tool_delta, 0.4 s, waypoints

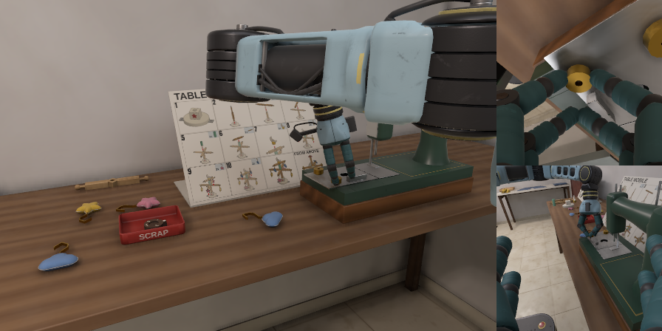R 630 105 782, -99 7 -14, -14 9 99, 112, tips 19 -66 131, 19 66 131, -19 66 131, -19 -66 131. L 204 275 753, 26 97 -4, 16 0 99, 17, tips 20 16 131, 19 -17 131, -19 -7 128, -19 6 127. Camera 370, -1 31 95, 100 2 0

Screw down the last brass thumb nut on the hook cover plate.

R500500499500500500500 L497500499500500500505t500504500i500497500m500497500r500503500
